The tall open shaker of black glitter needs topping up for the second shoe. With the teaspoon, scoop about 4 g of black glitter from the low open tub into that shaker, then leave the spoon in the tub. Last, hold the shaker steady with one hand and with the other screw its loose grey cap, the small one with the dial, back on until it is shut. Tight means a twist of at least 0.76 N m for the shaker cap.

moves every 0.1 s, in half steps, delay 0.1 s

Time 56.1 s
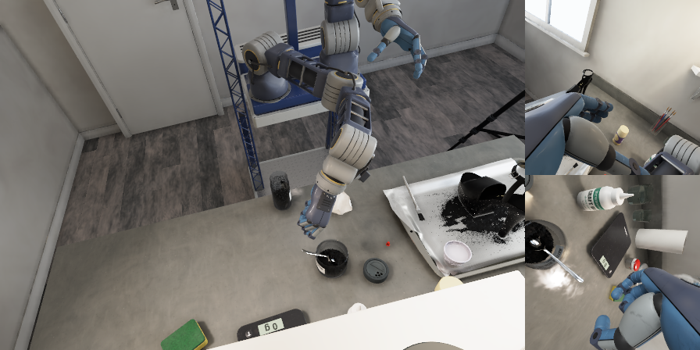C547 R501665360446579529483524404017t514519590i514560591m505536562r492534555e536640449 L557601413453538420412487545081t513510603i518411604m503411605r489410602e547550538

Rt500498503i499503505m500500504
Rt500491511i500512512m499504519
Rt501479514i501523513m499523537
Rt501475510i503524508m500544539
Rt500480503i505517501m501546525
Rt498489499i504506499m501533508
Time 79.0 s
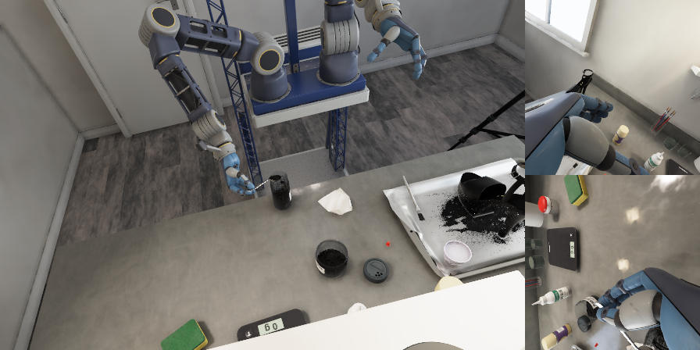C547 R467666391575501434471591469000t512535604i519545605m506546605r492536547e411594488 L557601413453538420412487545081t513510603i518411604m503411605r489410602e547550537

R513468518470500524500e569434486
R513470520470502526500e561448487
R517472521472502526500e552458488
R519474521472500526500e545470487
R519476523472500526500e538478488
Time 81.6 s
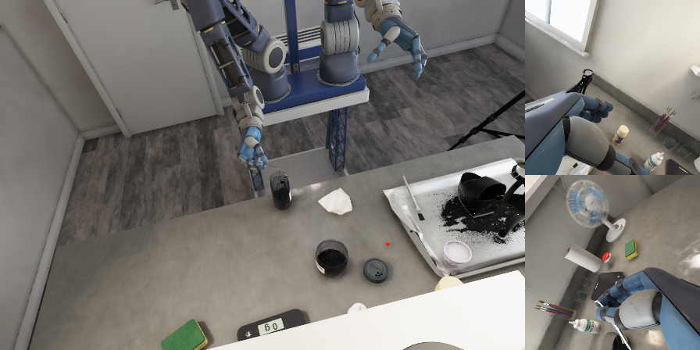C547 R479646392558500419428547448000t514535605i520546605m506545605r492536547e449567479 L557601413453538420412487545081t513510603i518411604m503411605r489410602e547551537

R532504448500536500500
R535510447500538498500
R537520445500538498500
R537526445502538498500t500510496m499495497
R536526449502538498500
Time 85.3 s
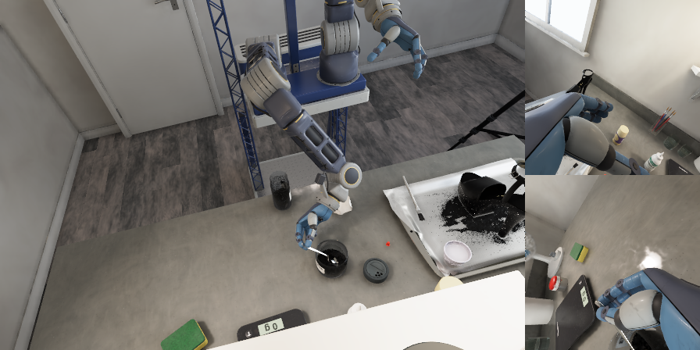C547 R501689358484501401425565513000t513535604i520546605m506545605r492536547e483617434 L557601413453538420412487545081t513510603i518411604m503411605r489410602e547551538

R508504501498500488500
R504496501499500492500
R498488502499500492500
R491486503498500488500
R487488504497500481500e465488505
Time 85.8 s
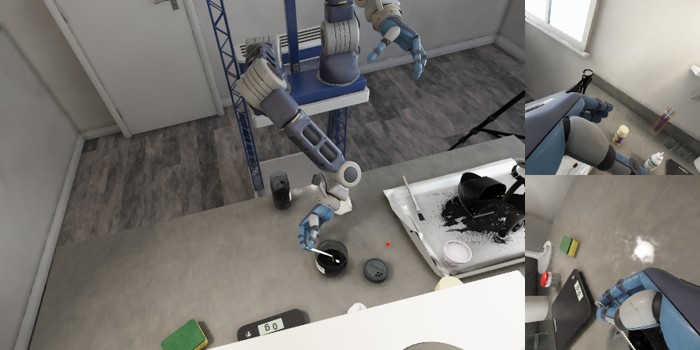C547 R501689358484501401433573512000t513535604i520546605m506545605r492536547e481615434 L557601413453538420412487545081t513510603i518411604m503411605r489410602e547550538

R485492504498500475500
R481496503497500469500
R479500505495500465500
R481504505495500465500
R483502503496500463500
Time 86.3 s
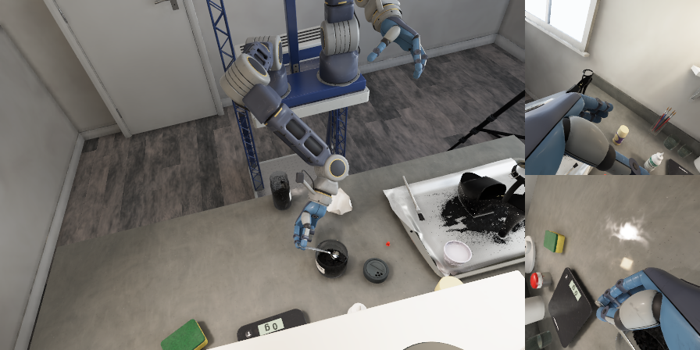C547 R498688358484502401451587510000t513535604i520546605m506545605r492536547e471612436 L557601413453538420412487545081t513510603i518411604m503411605r489410602e547551538

R485498504496498463500
R487494504496498463500
R491488503494500463500
R494484501494500463500
R493484503496500463500
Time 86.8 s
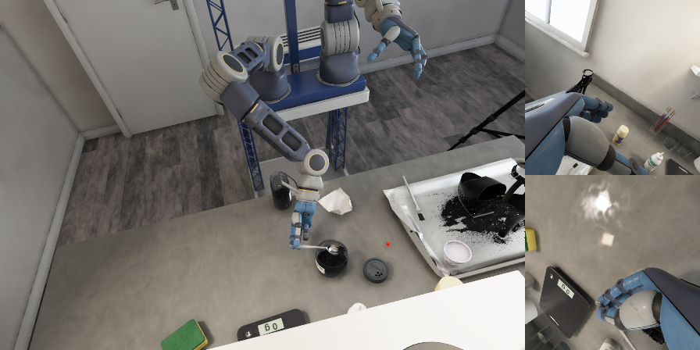C547 R494688359485503401484598506000t513535604i520546605m506546605r492536547e457611439 L557601413453538420412487545081t513510603i518411604m503411605r489410602e547551538

R493488503495500465500
R495494503497500477500
hold
hold
R500498502
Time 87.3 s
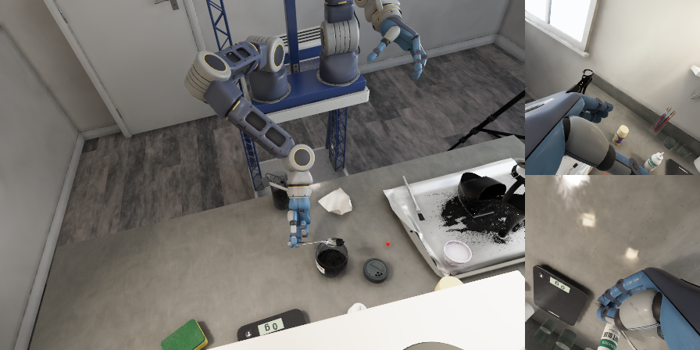C547 R493686359486504401508600503000t513535604i520546605m506546605r492536547e447611443 L557601413453538420412487545081t513510603i518411604m503411605r489410602e547551538

hold
hold
hold
R502500502
hold
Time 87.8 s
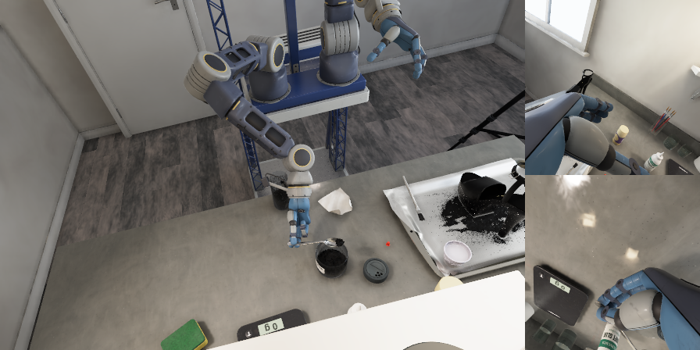C547 R493686359486504401507600503000t513535604i520546605m506546605r492536547e447611443 L557601413453538420412487545081t513510603i518411604m503411605r489410602e547551538

hold
hold
R493494503498504516500e515500492
R489490504495508532500
R491488509498508536500t502509497i499495499m499495498
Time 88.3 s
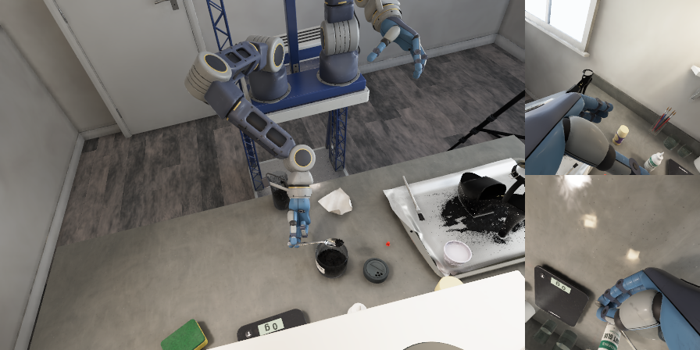C547 R492686359484502401499600502000t513535604i520546605m506546605r492536547e450610441 L557601413453538420412487545081t513510603i518411604m503411605r489410602e547550538

R493488509502508537500
R495486507505506535500
R499488508507506535500
R499490508507508535500
R503490509507508535500
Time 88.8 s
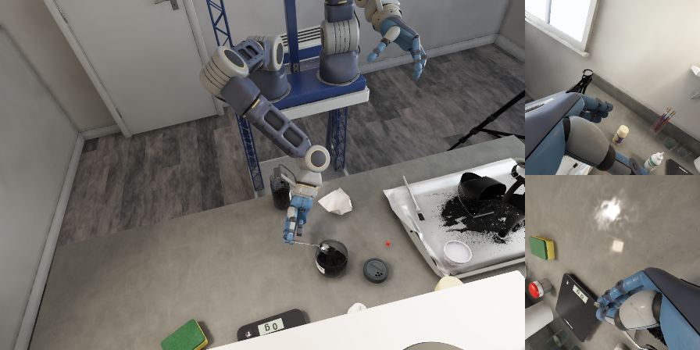C547 R490683361479499402470595505000t513535604i520545605m506546605r492536547e460608439 L557601413453538420412487545081t513510603i518411604m503411605r489410602e547550538

R507490507509506536500
R509490505509506536500
R512490504509506536500
R516490502509506536500
R520492503509508534500
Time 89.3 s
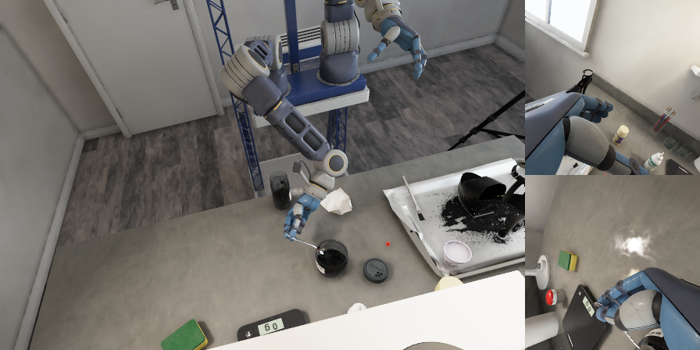C547 R492681362474498404441579515000t513535604i520545606m506546605r492536547e474608437 L557601413453538420412487545081t513510603i518411604m503411605r489410602e547550538

R520494503509508534500
R522496501509506534500
R524496500511506534500e546536491
R525500498511506534500e548538493
R525504498509506532500e549538495
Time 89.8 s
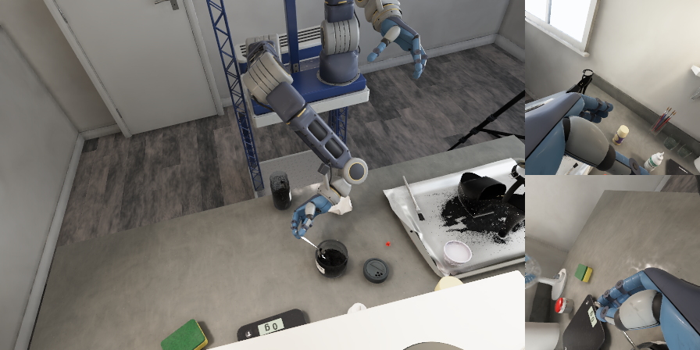C547 R498680362469497405420555525000t513535604i520545606m505545605r492536547e487615435 L557601413453538420412487545081t513510603i518411604m503411605r489410602e547550538

R518512499505504521500
R508520499
R502520500497500493500
R502516502494500485500
R500514502493500479500
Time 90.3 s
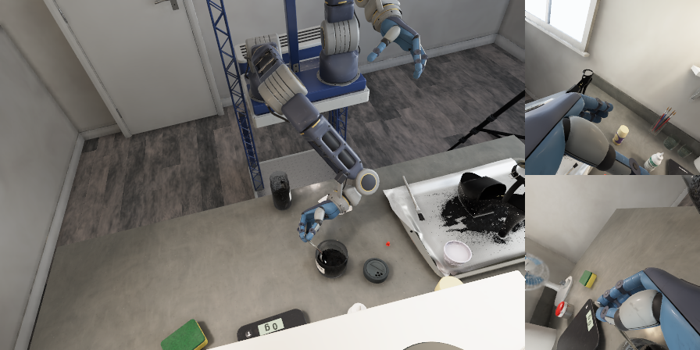C547 R502684361466496406414542529000t513535604i520545606m505545605r492536547e495622434 L557601413453538420412487545081t513510603i518411604m503411605r489410602e547550538

R498516502492500472500
R500516502490498472500
R502516500490500474500
R506514499491500478500
R506510499495500481500
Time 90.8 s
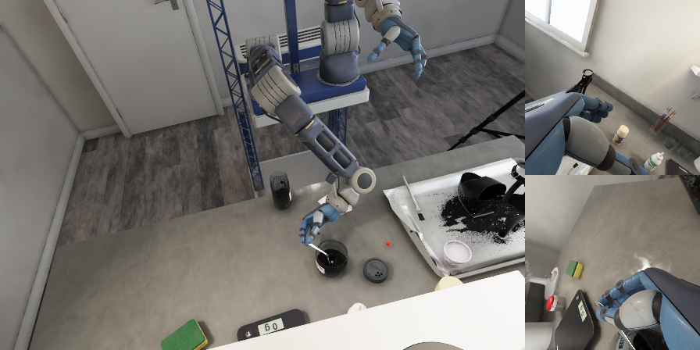C547 R502689361465497406428564525000t513534604i520545606m505545605r492536547e490623433 L557601413453538420412487545081t513510603i518411604m503411605r489410602e547550538

R504506501496500485500
R499502504494500485500
R493498505493500483500
R487494506493500481500
R483496507491500476500
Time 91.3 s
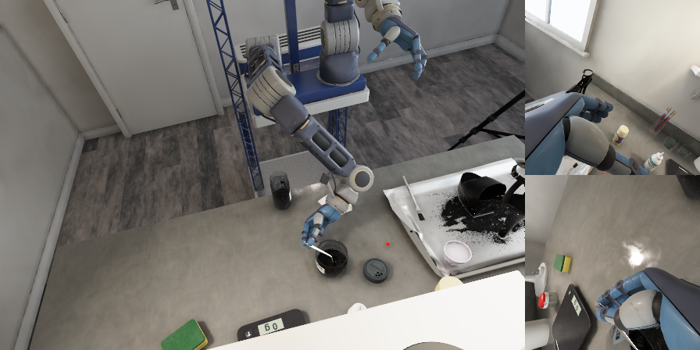C547 R502691361465497406437575521000t513535604i520545606m505545605r492536547e487621433 L557601413453538420412487545081t513510603i518411604m503411605r489410602e547550538

R483500507490498472500
R483500507489500468500
R483500507489500466500
R483500503489496466500e442490507
R484498500489492466500
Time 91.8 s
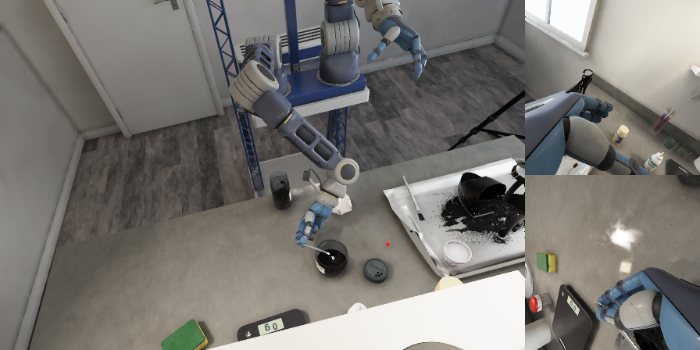C547 R498691362464498407459590514000t513535604i520545606m505545605r492536547e476617434 L557601413453538420412487545081t513510603i518411604m503411605r489410602e547550538

R484494498489488468500
R486488496491486468500
R489484492493484469500
R489478490492482471500
R491478491494482471500
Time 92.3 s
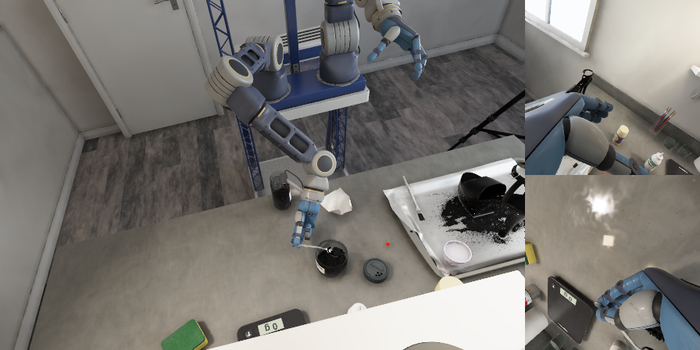C547 R494689360476500403490600502000t513535604i520545606m505546605r492536547e456612439 L557601413453538420412487545081t513510603i518411604m503411605r489410602e547551538

R491482493496486475500
R494488497496492485500
hold
hold
hold
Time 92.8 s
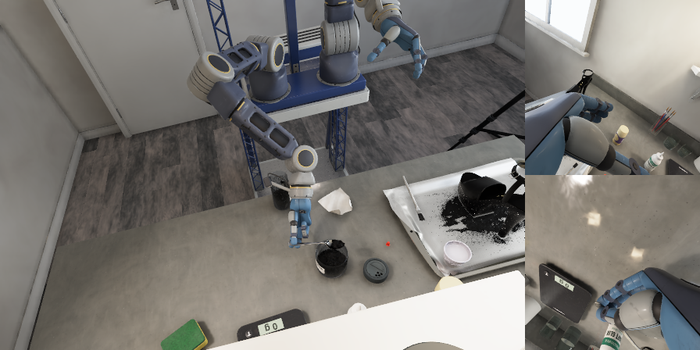C547 R493686359484500401505600499000t513535604i520545606m505546605r492536547e449611442 L557601413453538420412487545081t513510603i518411604m503411605r489410602e547551538

hold
hold
hold
hold
R491478509501494496500
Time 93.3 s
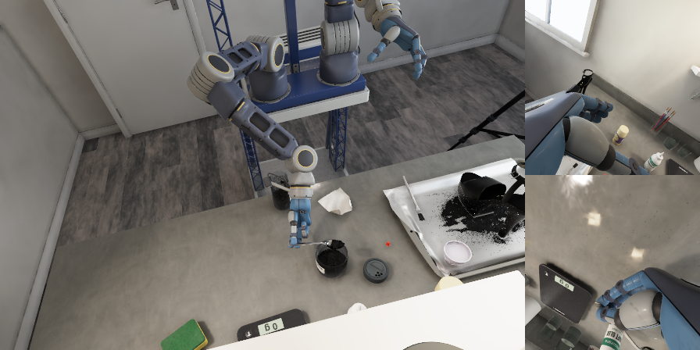C547 R493686359484500401505600499000t513535604i520545606m505546605r492536547e449611442 L557601413453538420412487545081t513510603i518411604m503411605r489410602e547551538

R479458517501488494500
R468452523503480494500
R465458527503476494500
R459468530503472494500t501509497i499495498
R457478532503468494500
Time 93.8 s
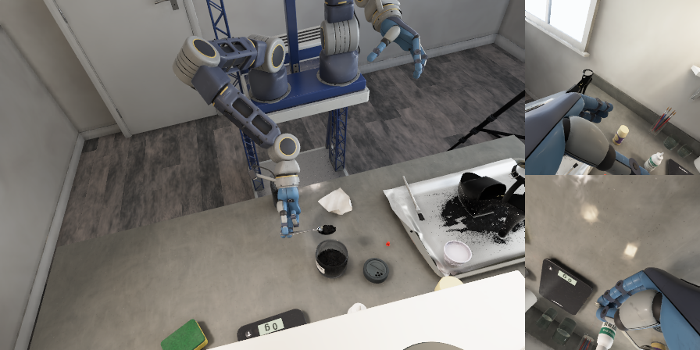C547 R488678363497502400509600502000t513535604i520545606m506546605r492536547e439602450 L557601413453538420412487545081t513510603i518411604m503411605r489410602e547551538

R456488536501464496500
R456494538500462498500
R457500540500462498500
R459500540500462500500
R461500541500462500500
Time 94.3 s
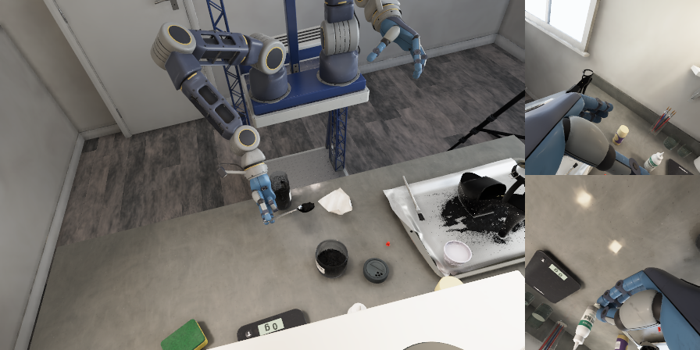C547 R477675372529503404511599507000t512534605i520544605m506546605r492536547e422599466 L557601413453538420412487545081t513510603i518411604m503411605r489410602e547551538

R466500539500462500500
R470502540500464500500
R474502538500468500500
R476502535500470500500
R481502531500474500500
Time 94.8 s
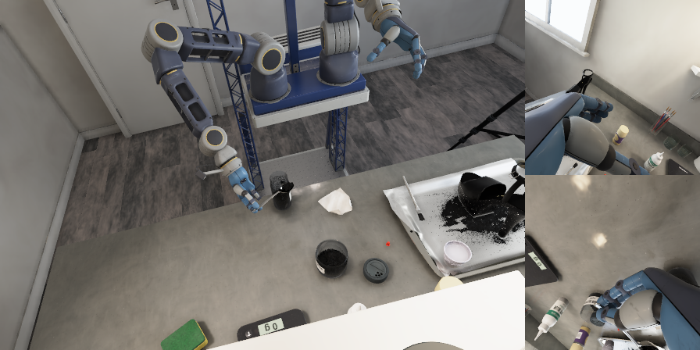C547 R469676384561503421507599510000t512534605i520544605m506546605r492536547e411600479 L557601413453538420412487545081t513510603i518411604m503411605r489410602e547551538

R486502528500478500500
R490502523500482500500
hold
R499498506
hold
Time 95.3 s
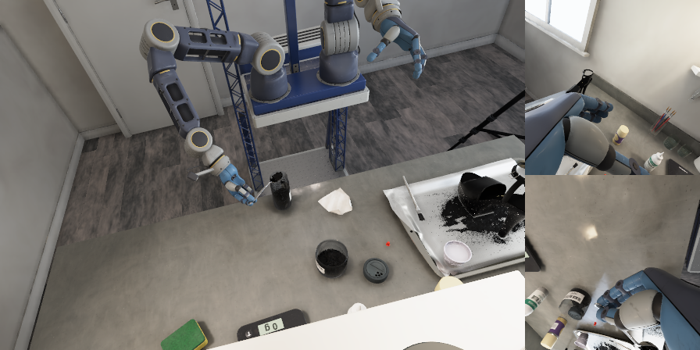C547 R466677389572504431506599511000t512534605i520544605m506546605r492536547e409601482 L557601413453538420412487545081t513510603i518411604m503411605r489410602e547551538

R500498502
hold
hold
hold
hold
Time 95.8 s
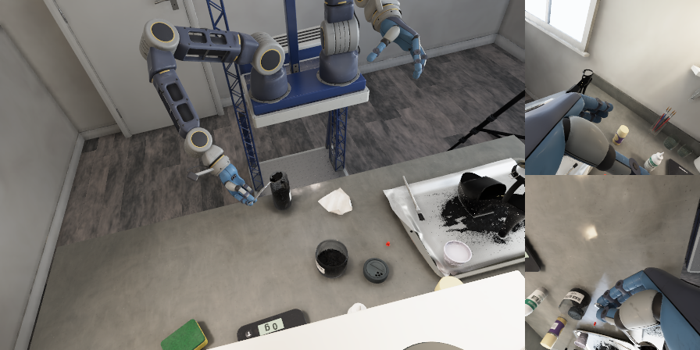C547 R466677389572504431506599511000t512534605i520544605m506546605r492536547e409601482 L557601413453538420412487545081t513510603i518411604m503411605r489410602e547551538

R500496502498500500500
R497488504489498504500
R495480505478498513500
R497474506471498520500t503510497m499495498
R501470506470498524500
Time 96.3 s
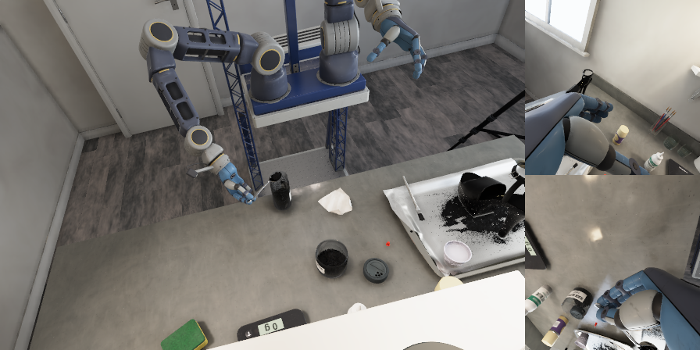C547 R465675389573501432502600503000t512534605i520544605m506546605r492536547e407602485 L557601413453538420412487545081t513510603i518411604m503411605r489410602e547551538

R505468507472500524500
R507468509472500524500
R506468511470500526500
R508468511470500526500
R510470514470500524500
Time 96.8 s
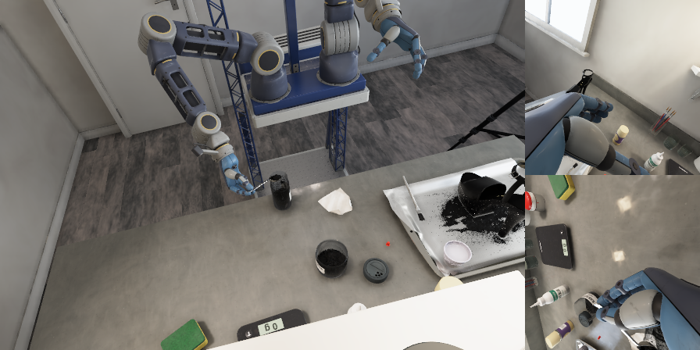C547 R466667391573499432479595476000t512534605i520544605m505546606r492536547e406599491 L557601413453538420412487545081t513510603i518411604m503411605r489410602e547551538

R512470516472500524500
R513472518472500526500
R517474519470500526500
R517474521470500524500e504490503
R517476523472500522500e506488499
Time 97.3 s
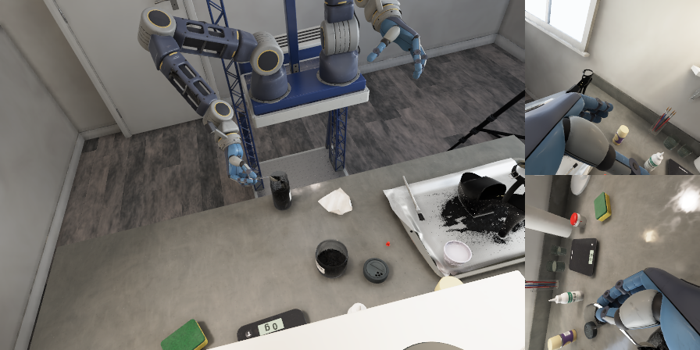C547 R470660395574498433458577452000t512534605i520544605m505546606r492536547e406598494 L557601413453538420412487545081t513510603i518411604m503411605r489410602e547551538

R519480523474500522500e507492495
R519482521474500522500e505498493
R517484521477500521500e503500490
R515488521479500517500
R510492514488500510500
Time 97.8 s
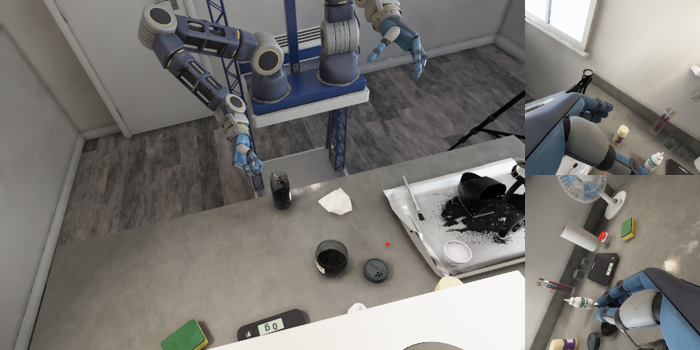C547 R475655400574497433444552435000t513534605i520544605m505546605r492536547e408596492 L557601413453538420412487545081t513510603i518411604m503411605r489410602e547550537

R503496507495500503500
hold
hold
hold
hold
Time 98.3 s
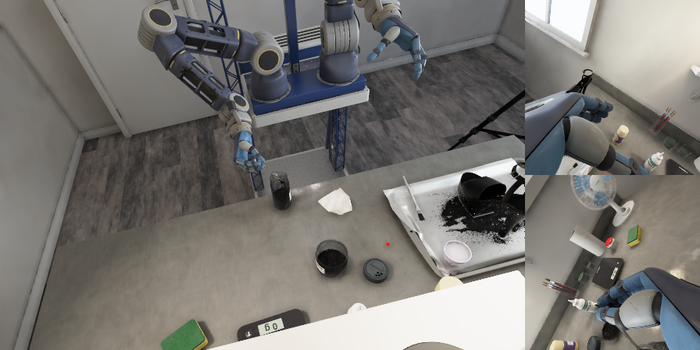C547 R475654401574497433442547433000t513534605i520544605m505546605r492536547e408596492 L557601413453538420412487545081t513510603i518411604m503411605r489410602e547550537

hold
R502486502502500500500
R502474502502500502500
R500464502502502500500
R498462500502506498500
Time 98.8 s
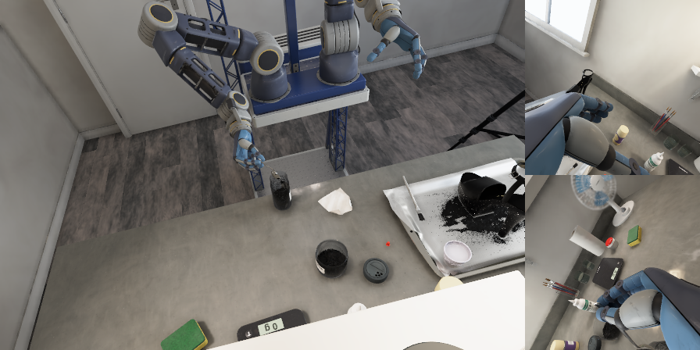C547 R475651401574498433442548434000t513534605i520544605m505546605r492536547e410591494 L557601413453538420412487545081t513510603i518411604m503411605r489410602e547550537

R503468490502510500500
R510480475500514502500
R518492462500518500500
R523502453500522498500
R529506446503528496500
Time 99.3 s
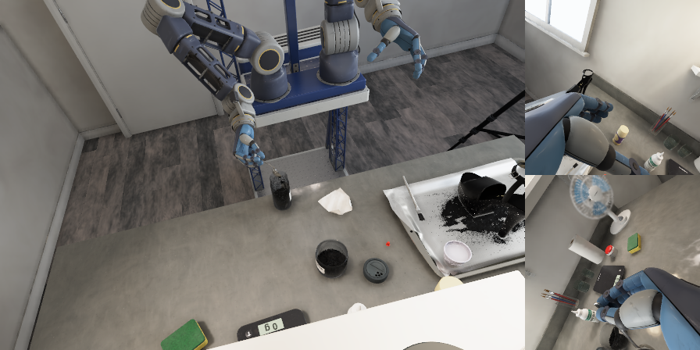C547 R478646394566499425435549442000t513534605i520544605m505546605r492536547e420584484 L557601413453538420412487545081t513510603i518411604m503411605r489410602e547550537

R533506440503530496500
R538512437503532496500
R538518435503534496500
R540522435503536496500
R540524435501536496500
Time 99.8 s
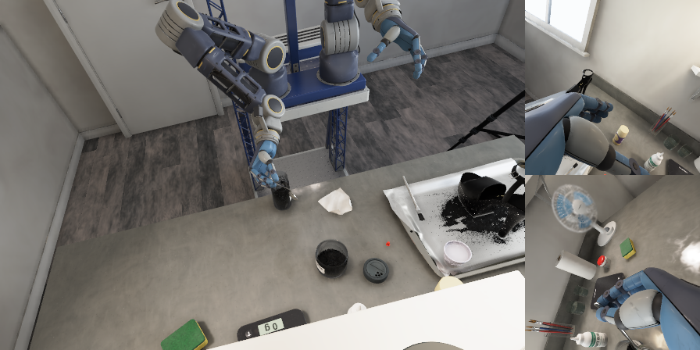C547 R485649378544499410424552462000t513534605i520544605m505546605r492536547e434587465 L557601413453538420412487545081t513510603i518411604m503411605r489410602e547550537

R542530440501534496500
R539534443503530496500t502509496i498495497
R536540449501528496500e560568436
R531544456501526496500
R528550466501520496500
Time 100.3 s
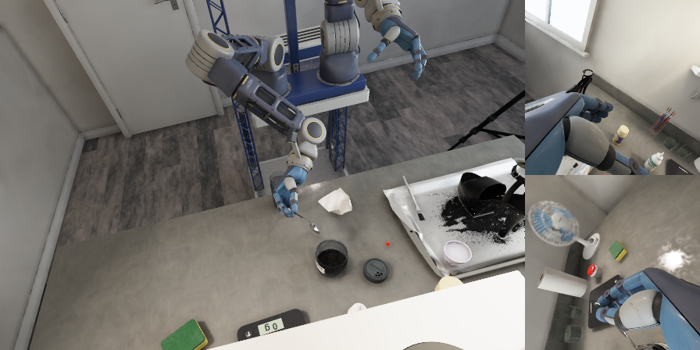C547 R495658362516499401418555486000t512534604i520544605m505546605r492536547e453601445 L557601413453538420412487545081t513510603i518411604m503411605r489410602e547550538

R522552475500514498500
R510560487501508496500
R505560497499502492500
R502560502500500490500
R504556503500500488500
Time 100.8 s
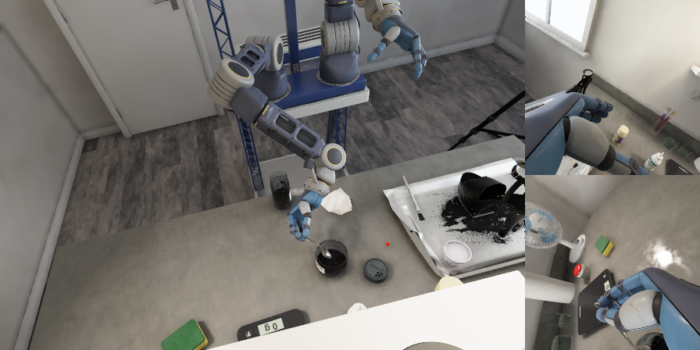C547 R499675355504499400420560496000t512534604i519544604m505545605r492536547e462618435 L557601413453538420412487545081t513510603i518411604m503411605r489410602e547550538

R502550502500500488500
R502542502502500488500e491536495
R500532502502500488500
R500524502500500490500
R500512502
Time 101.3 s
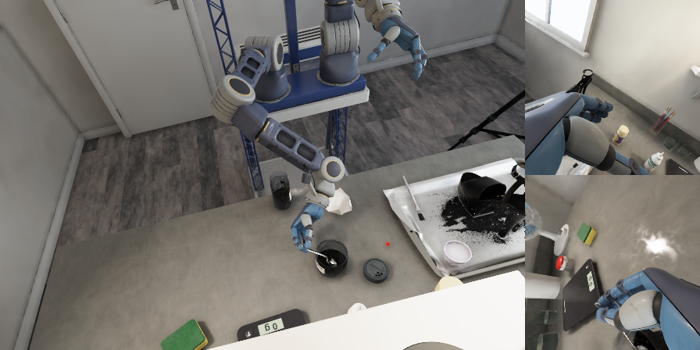C547 R500687355504499400426567497000t512534604i519544604m505545605r492536547e461626434 L557601413453538420412487545081t513510603i518411604m503411605r489410602e547550538

hold
hold
hold
Rt501510497i499496499m500495497
hold
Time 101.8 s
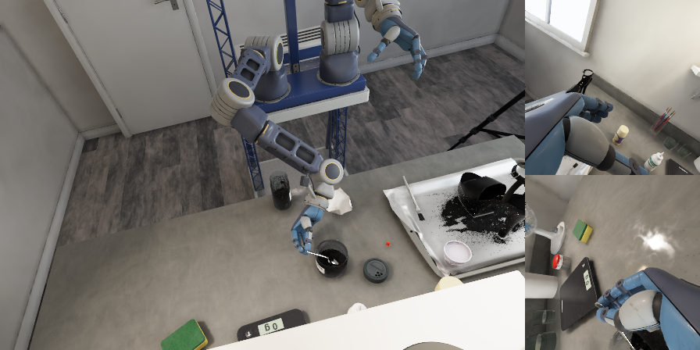C547 R500689355504499400428569496000t512534604i519544604m505545605r492536547e460627434 L557601413453538420412487545081t513510603i518411604m503411605r489410602e547550538

hold
hold
Rt501506498i499497499m500497499
Rt500501500i500499500m500499500
Rt500498500i500502500m500502500
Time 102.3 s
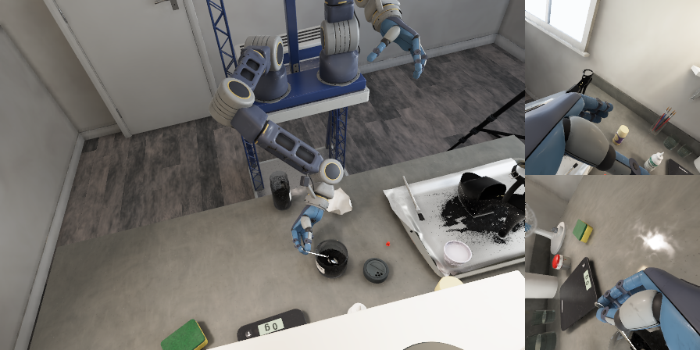C547 R500689355504499400428569496000t512534604i519545605m505545605r492536547e460627434 L557601413453538420412487545081t513510603i518411604m503411605r489410602e547550538

Rt500496500i500504500m500504500
Rt500492499i501509500m500508499r500499501
Rt501479499i500519500m500518500r500499504
Rt501477500i500522500m500519500r500498506
Ri500517500m500517500r500498506
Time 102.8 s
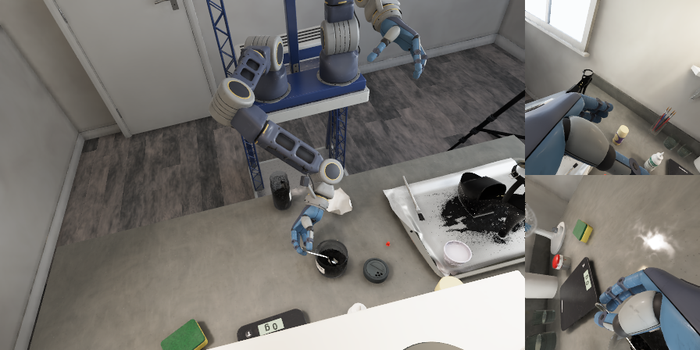C547 R500689355504499400428569496016t512526604i520554605m505554605r492536548e460627434 L557601413453538420412487545081t513510603i518411604m503411605r489410602e547550538

Rt500491500r500499504
Rr500500503
Rr500500502
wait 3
R499498504
R500498510
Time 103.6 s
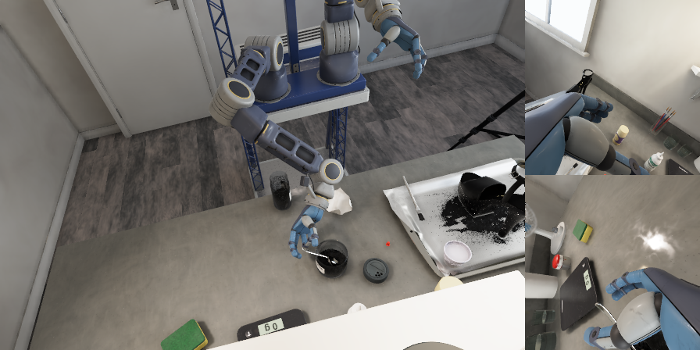C547 R500689355504499400428569496051t513508604i520570605m505571605r492534556e460627434 L557601413453538420412487545081t513510603i518411604m503411605r489410602e547550538

R500498516
R499496522
R500490526
R504480529
R508466529
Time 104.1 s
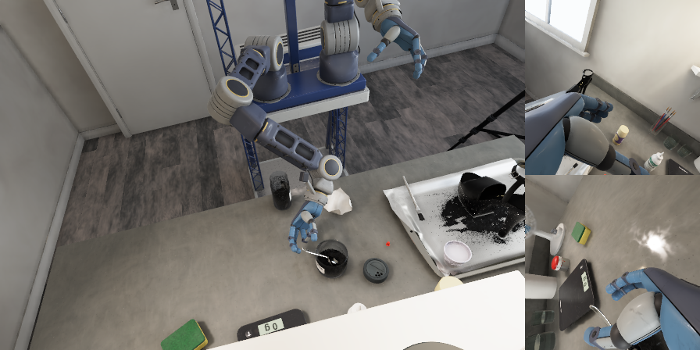C547 R500688360504499400428569496051t513508604i520570605m505571605r492534556e459625434 L557601413453538420412487545081t513510603i518411604m503411605r489410602e547550538

R512452530
R512448528
R510456524
R507470517
hold
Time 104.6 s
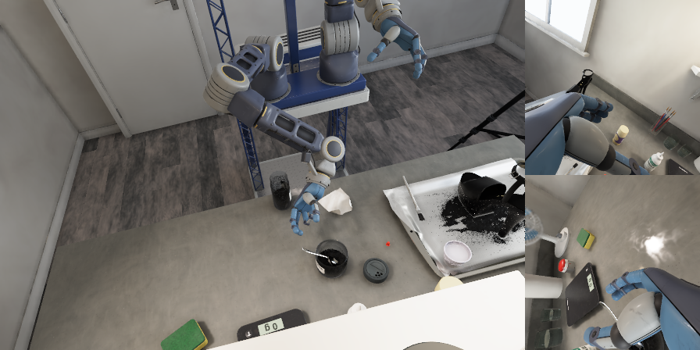C547 R502677367504499400428569496051t513508604i520570605m505571605r492534556e458616437 L557601413453538420412487545081t513510603i518411604m503411605r489410602e547550538

hold
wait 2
Ri500501500
R500496502t500496501i500506501m500503501r500499504
Rt500489501i499509501m499509501r499501521
Rt500484499i498515499m499515500r498522542
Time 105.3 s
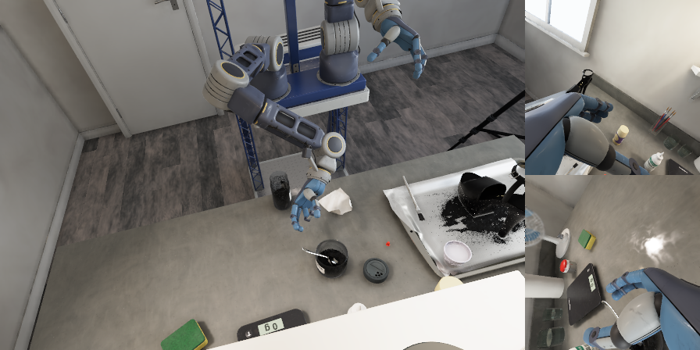C547 R503676367504499400428569496055t512506605i520574606m505572605r492533558e459615437 L557601413453538420412487545081t513510603i518411604m503411605r489410602e547550538

Rt500486498i498513498m498516500r498546543
Rr499555526
Rr500534508
Rr500516498
Rr500507498
